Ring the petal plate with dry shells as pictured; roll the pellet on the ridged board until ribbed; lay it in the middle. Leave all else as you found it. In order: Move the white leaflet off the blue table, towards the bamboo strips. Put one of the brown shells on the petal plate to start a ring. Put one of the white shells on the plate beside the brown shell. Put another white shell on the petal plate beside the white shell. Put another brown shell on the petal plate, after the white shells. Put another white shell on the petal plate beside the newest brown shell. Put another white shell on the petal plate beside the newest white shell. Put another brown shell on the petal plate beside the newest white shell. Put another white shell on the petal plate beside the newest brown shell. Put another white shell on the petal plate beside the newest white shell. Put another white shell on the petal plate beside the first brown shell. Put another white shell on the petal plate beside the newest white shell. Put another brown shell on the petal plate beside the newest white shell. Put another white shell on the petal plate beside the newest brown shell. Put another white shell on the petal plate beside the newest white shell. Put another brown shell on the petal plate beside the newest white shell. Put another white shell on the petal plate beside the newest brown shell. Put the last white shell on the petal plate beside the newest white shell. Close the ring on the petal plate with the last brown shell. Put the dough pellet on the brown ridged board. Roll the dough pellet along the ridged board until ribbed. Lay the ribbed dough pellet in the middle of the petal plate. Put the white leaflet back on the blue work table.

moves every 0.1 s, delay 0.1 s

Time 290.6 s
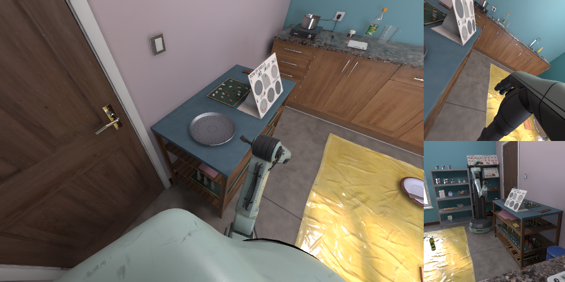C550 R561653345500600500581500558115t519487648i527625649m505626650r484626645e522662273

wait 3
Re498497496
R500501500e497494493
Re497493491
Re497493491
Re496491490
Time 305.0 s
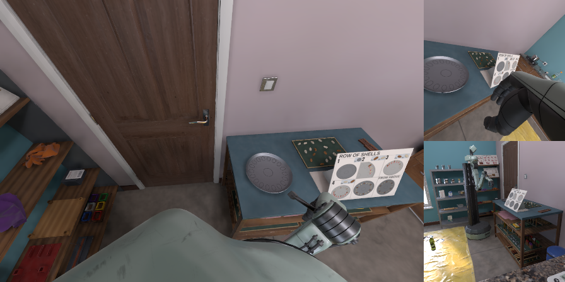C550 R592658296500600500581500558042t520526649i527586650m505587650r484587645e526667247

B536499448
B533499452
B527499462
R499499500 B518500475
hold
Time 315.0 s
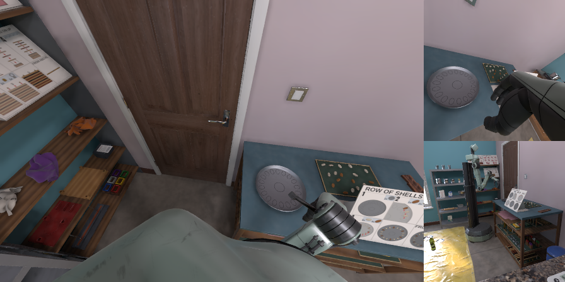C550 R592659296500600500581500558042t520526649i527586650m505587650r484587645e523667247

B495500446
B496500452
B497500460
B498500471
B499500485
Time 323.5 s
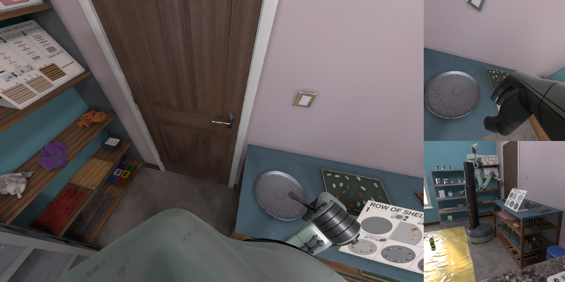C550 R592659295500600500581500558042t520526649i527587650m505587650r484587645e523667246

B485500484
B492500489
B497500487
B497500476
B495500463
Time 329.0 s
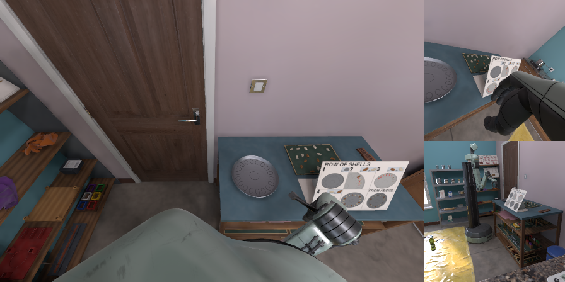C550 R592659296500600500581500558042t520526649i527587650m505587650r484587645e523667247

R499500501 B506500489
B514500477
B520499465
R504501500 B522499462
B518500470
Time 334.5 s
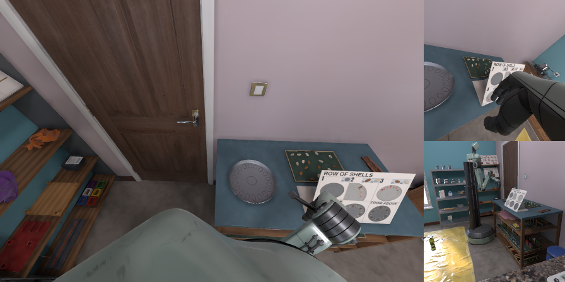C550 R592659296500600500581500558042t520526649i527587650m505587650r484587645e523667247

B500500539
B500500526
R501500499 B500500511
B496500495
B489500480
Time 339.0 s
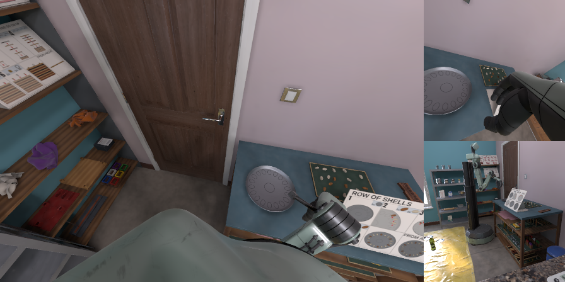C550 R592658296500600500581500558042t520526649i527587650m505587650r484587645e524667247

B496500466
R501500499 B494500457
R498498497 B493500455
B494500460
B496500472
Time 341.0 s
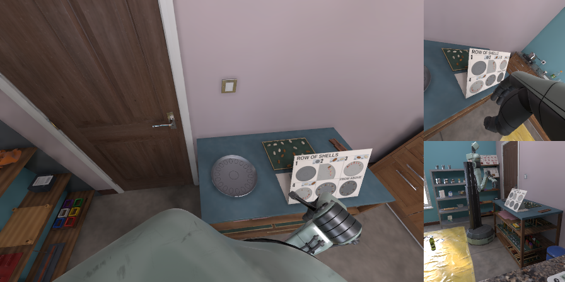C550 R592658296500600500581500558042t520526649i527587650m505587650r484587645e524667247

B500500548
B501500553
B501500554
R498499500 B500500551
B500500543
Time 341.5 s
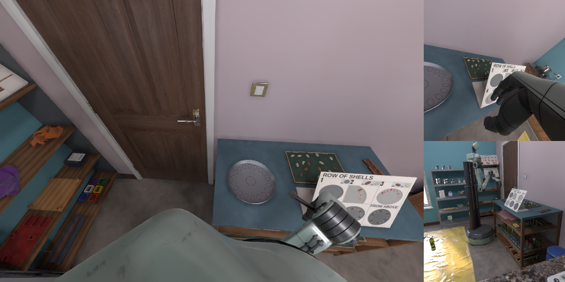C550 R592659296500600500581500558042t520526649i527587650m505587650r484587645e523667246

B500500532
R502500499 B500500518
B498500502
B492500486
B486500475
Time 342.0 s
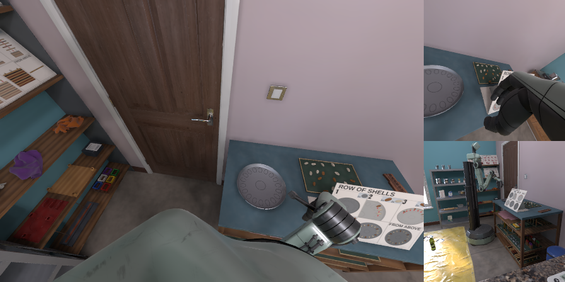C550 R592659296500600500581500558042t520526649i527587650m505587650r484587645e522667246

R499499497 B484500473
B489500481
R500500501
hold
hold
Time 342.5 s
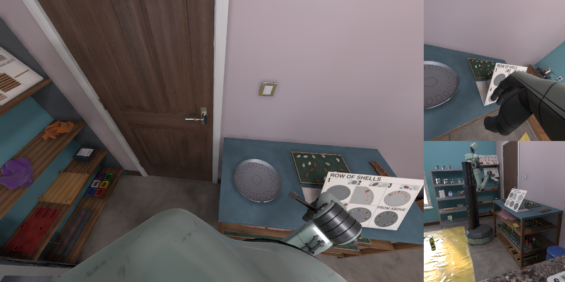C550 R592659296500600500581500558042t520526649i527587650m505587650r484587645e523667247

R500500500
hold
hold
hold
hold
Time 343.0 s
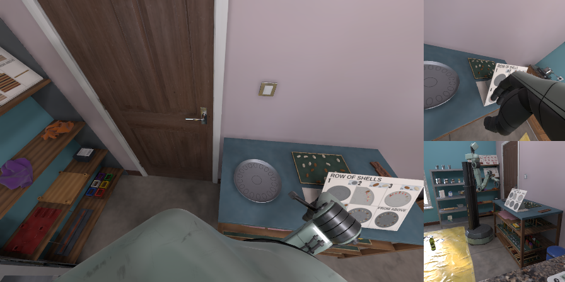C550 R592658296500600500581500558042t520526649i527587650m505587650r484587645e523667247

hold
hold
B500500496
B499500484
B499500470
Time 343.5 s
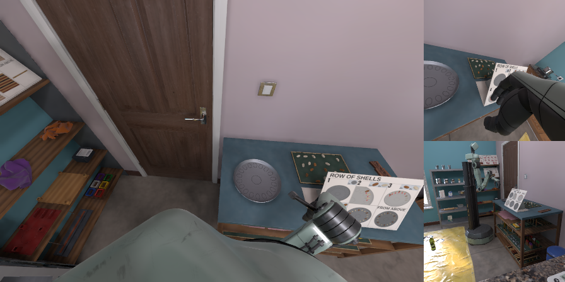C550 R592659296500600500581500558042t520526649i527587650m505587650r484587645e523667247

R501500499 B499500462
B499500464
B499500474
B500500487
R499500502 B506500488
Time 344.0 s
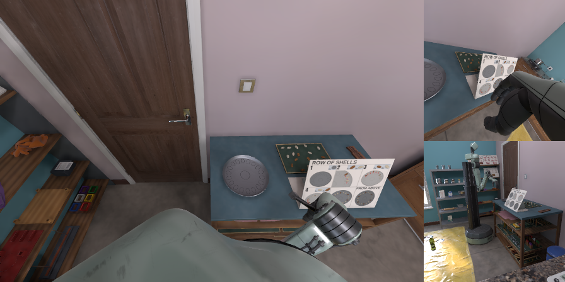C550 R592659296500600500581500558042t520526649i527587650m505587650r484587645e523667247

B515500479
R502501501 B521499471
B519500473
B511500485
B503500501
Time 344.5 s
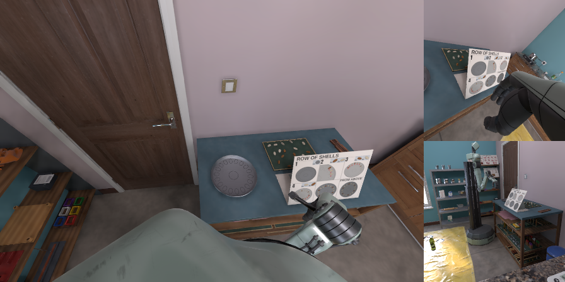C550 R591659296499600500581501558042t520526649i527587650m505587650r484587645e521667246

B500500517
B499500531
R500501502 B500500543
B501500551
B501500553
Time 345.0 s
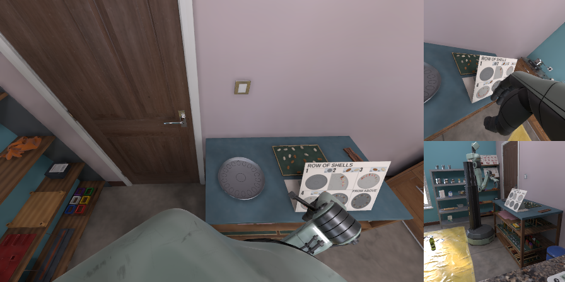C550 R592659296500600500581500558042t520526649i527587650m505587650r484587645e523667246

R499499500 B500500551
B500500545
B500500535
B500500522
B499500506
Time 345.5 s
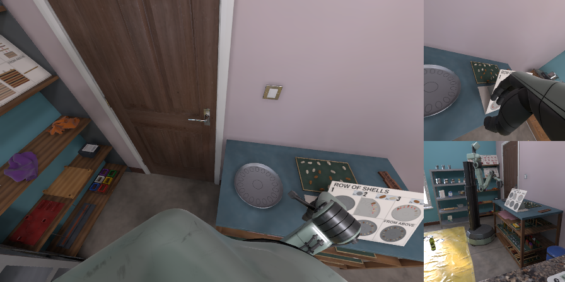C550 R592659296500600500581500558042t520526649i527587650m505587650r484587645e523667246

R501500499 B494500489
B487500476
R499499497 B484500471
B487500477
R499500500 B494500487
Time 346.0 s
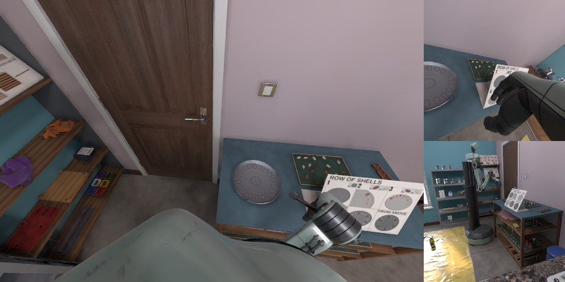C550 R592658296500600500581500558042t520526649i527587650m505587650r484587645e524667248

B499500486
B500500474
B499500464
R500499497 B498500463
B498500471
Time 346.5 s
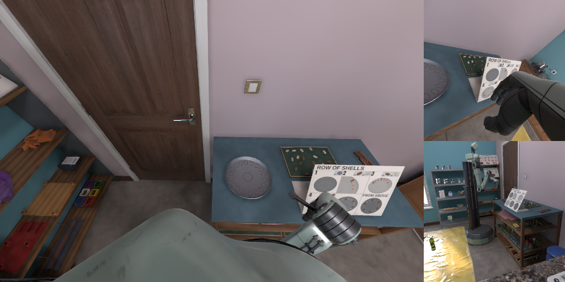C550 R592659296500600500581500558042t520526649i527587650m505587650r484587645e523667247

B499500485
R500500503 B505500489
B514500480
B520500471
B519500471
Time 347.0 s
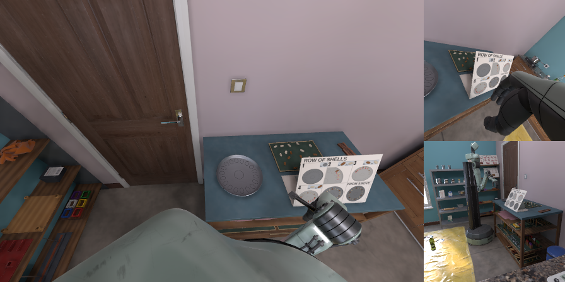C550 R592658296500600500581500558042t520526649i527587650m505587650r484587645e524667246

B512500480
hold
hold
hold
hold
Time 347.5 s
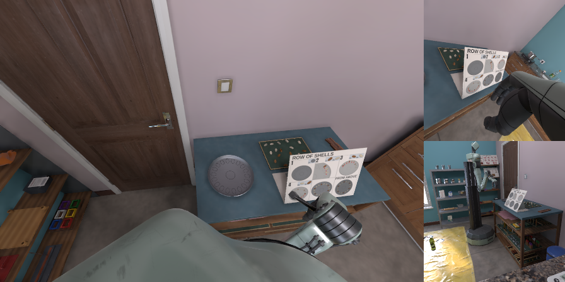C550 R593658296500600500581500558042t520526649i527587650m505587650r484587645e525667247

hold
hold
hold
hold
B500500503
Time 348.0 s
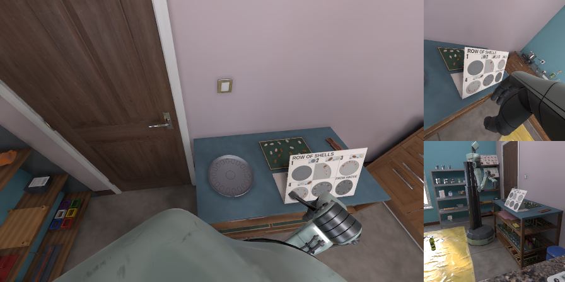C550 R592658296500600500581500558042t520526649i527587650m505587650r484587645e524667247

B500500513
B501500528
R499500501 B501500541
B502500549
B502500553
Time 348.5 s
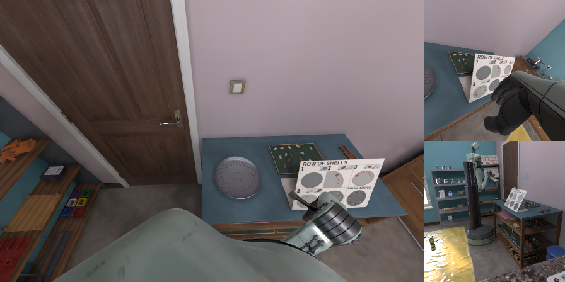C550 R592658296500600500581500558042t520526649i527587650m505587650r484587645e523667247

B501500553
B501500549
B501500541
B501500529
B501500515
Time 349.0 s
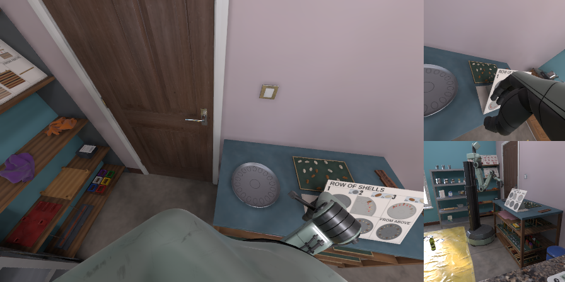C550 R592658296500600500581500558042t520526649i527587650m505587650r484587645e523667247

R501500499 B497500507
B491500511
B487500515
B491500511
B496500498
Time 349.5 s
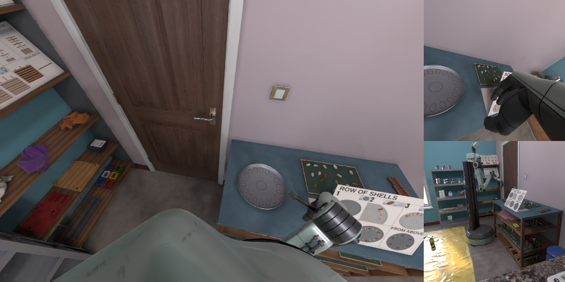C550 R592658296500600500581500558042t520526649i527587650m505587650r484587645e524667247

B498500482
B497500467
R502500499 B496500456
B495500450
R498499498 B494500451
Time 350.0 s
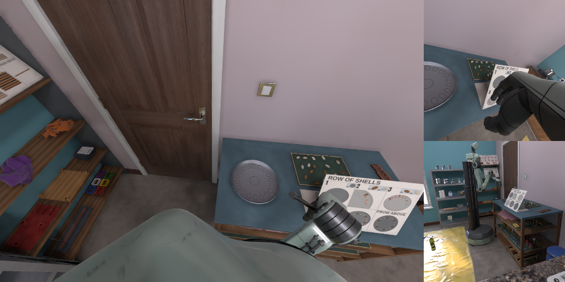C550 R592658296500600500581500558042t520526649i527587650m505587650r484587645e523667247

B495500458
B497500469
B499500484
R499500501 B504500490
B513500483
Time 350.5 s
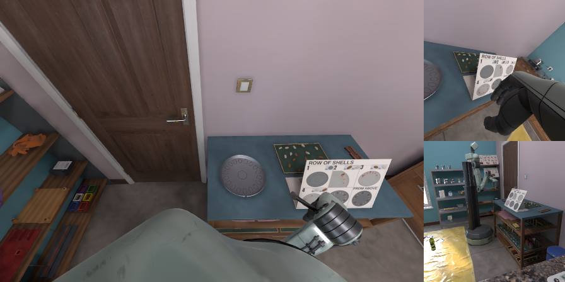C550 R592658296500600500581500558042t520526649i527587650m505587650r484587645e524667247

R501500501 B520500472
B521500470
B515500479
B506500495
R495498498 B500500512
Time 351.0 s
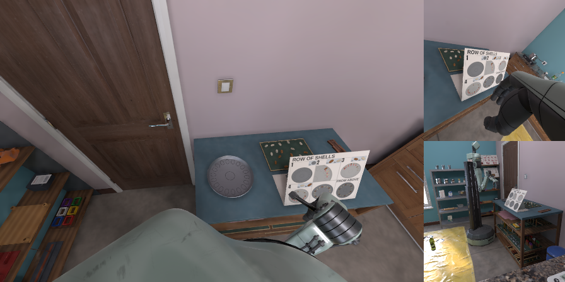C550 R591659296499600500581501558042t520526649i527587650m505587650r484587645e522667246

B499500528
B500500541
R502501503 B501500549
B502500553
B502500553
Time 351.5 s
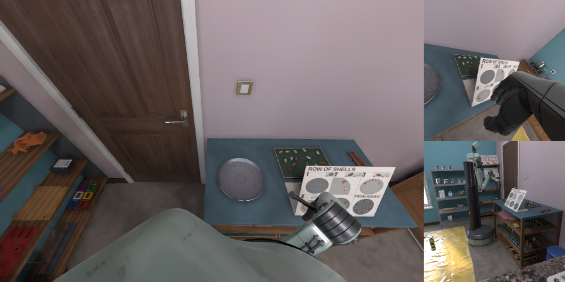C550 R592659296500600500581500558042t520526649i527587650m505587650r484587645e523667246

B501500548
B500500539
B500500527
R502501499 B500500513
B497500507
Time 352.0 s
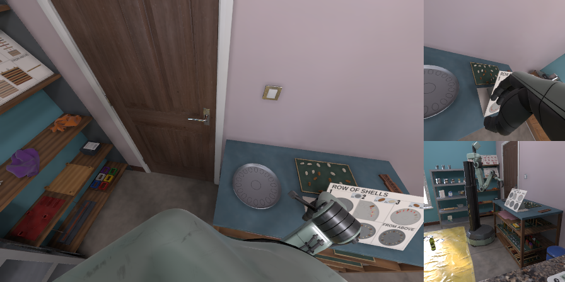C550 R592658296500600500581500558042t520526649i527587650m505587650r484587645e523667247

B490500511
B488500515
B492500510
hold
hold
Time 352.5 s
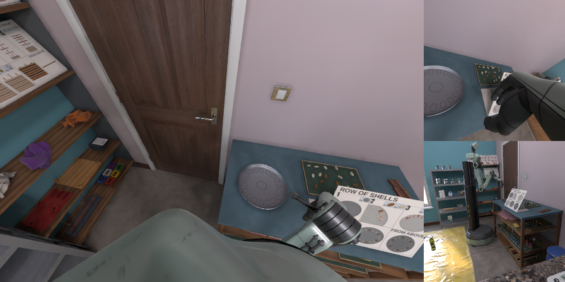C550 R593658296500600500581500558042t520526649i527587650m505587650r484587645e525667247

hold
hold
hold
hold
B498500492
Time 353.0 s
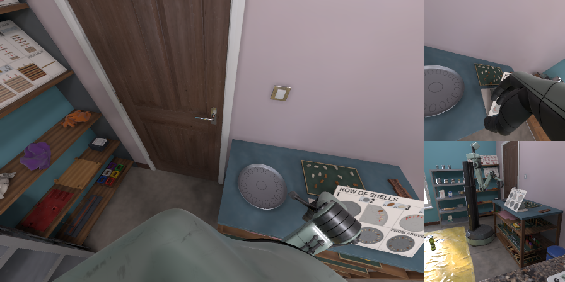C550 R592658296500600500581500558042t520526649i527587650m505587650r484587645e524667247

B496500478
R501500499 B493500465
B492500459
B492500461
B494500471
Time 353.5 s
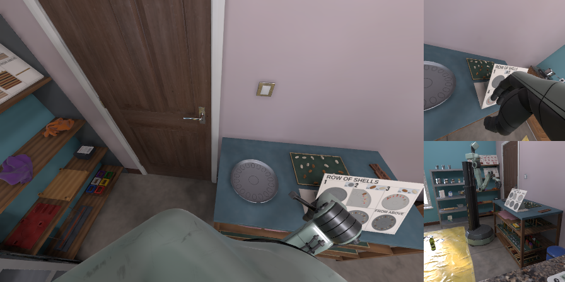C550 R592658296500600500581500558042t520526649i527587650m505587650r484587645e524667247

B497500485
R500501502 B500500489
B501500480
B502500469
B502500467
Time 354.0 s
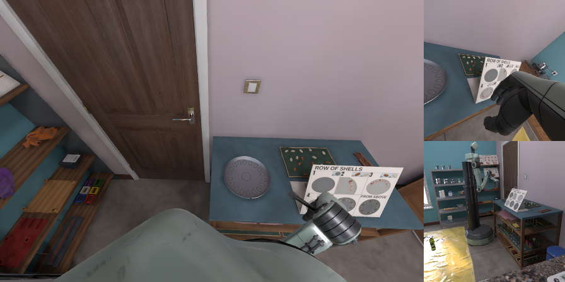C550 R592659296500600500581500558042t520526649i527587650m505587650r484587645e523667246

B501500475
B501500487
B506500489
B513500480
B517500474
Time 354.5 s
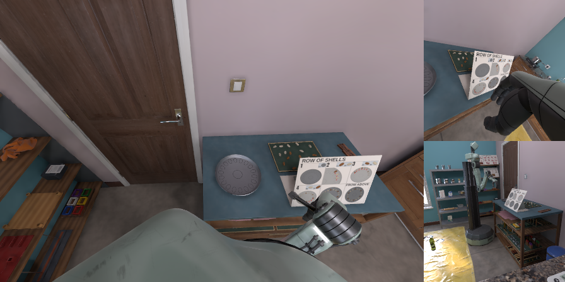C550 R593658296500600500581500558042t520526649i527587650m505587650r484587645e525667247

B514500478
B507500492
B504500510
B506500524
R498499501 B507500528
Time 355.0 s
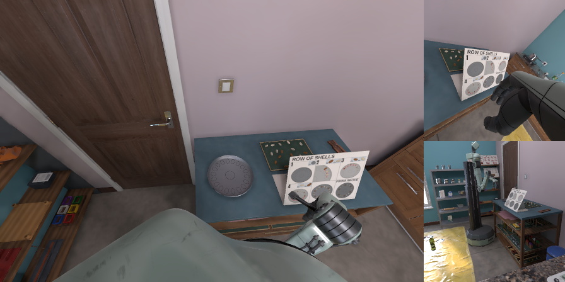C550 R593658296500600500581500558042t520526649i527587650m505587650r484587645e524667248

B506500521
B503500511
B500500513
B499500526
B500500540
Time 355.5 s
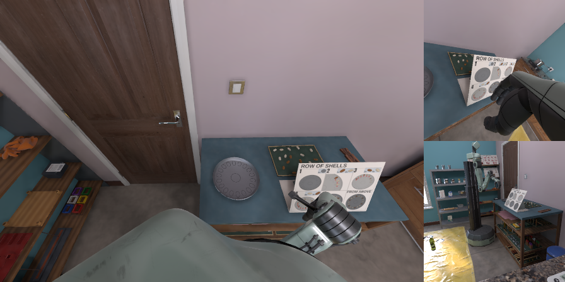C550 R592658296500600500581500558042t520526649i527587650m505587650r484587645e523667247

B500500548
R502501503 B500500551
B500500548
B500500540
B500500529
